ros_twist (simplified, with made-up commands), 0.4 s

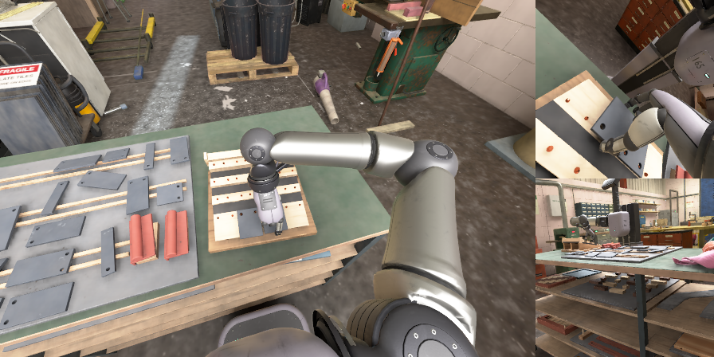R 346 -91 883, 23 -7 -97, -97 6 -23, 47, tips 13 -1 105, 13 79 105, 5 38 52, -9 36 46. Base. Head -14 53. Camera 124 -19 1346, 59 -15 -80, -25 -97 0

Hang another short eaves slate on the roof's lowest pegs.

twist: {linear: {x: 0.005, y: 0.001, z: -0.014}, angular: {x: 0.00, y: 0.00, z: 0.00}}
gripper: {position: 0.032}
thumb: {thumb_x: 0.000, thumb_y: 0.000, thumb_z: 0.000}
index: {index_x: 0.000, index_y: 0.000, index_z: 0.000}
middle: {middle_x: 0.000, middle_y: 0.000, middle_z: 0.000}
ring: {ring_x: 0.000, ring_y: 0.000, ring_z: 0.000}
cmd_vel: {linear: {x: 0.000, y: 0.000}, angular: {z: 0.000}}
head: {pan: 0.00, tilt: 0.00}
